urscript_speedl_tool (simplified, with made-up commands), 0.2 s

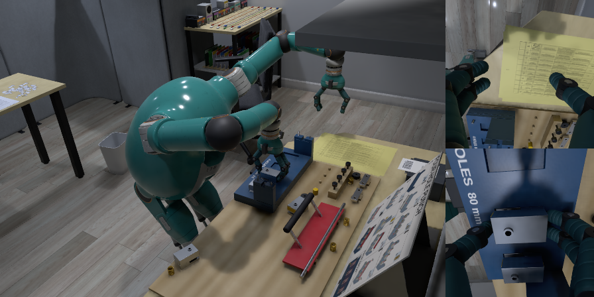R 108 787 1119, 0 100 -1, 84 0 -55, 62, tips 0 -40 145, 12 39 146, -12 39 147. L 383 708 1430, 0 100 -1, 88 0 -48, 75, tips 0 46 145, 12 -46 146, -12 -46 146. Base. Camera 852, -4 52 86, 100 7 0

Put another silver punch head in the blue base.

right: speedl(in_tool([-0.001, 0.003, -0.097, 0.00, 0.00, -0.04]), a=5)
right: rq_move(103)
right: set_thumb([0.000, -0.028, 0.000])
right: set_index([0.000, 0.022, 0.000])
right: set_middle([0.000, 0.022, 0.000])
left: speedl(in_tool([0.000, 0.000, 0.000, 0.00, 0.00, 0.00]), a=5)
left: rq_move(103)
left: set_thumb([0.000, 0.000, 0.000])
left: set_index([0.000, 0.000, 0.000])
left: set_middle([0.000, 0.000, 0.000])
set_base([0.000, 0.000, 0.00])
